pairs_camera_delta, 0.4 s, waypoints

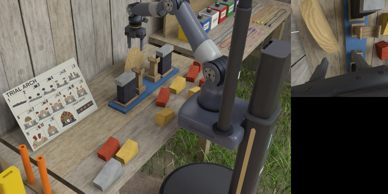R -56 -281 2034, -1 81 59, 91 24 -33, 64. Base. Camera 1197, 1 -81 -59

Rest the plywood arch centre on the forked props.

position x=-12 y=-22 z=+101 rotation rx=+0.3 ry=-6.1 rz=-4.5 | base forward=+0 left=+0 turn_left=+0.0
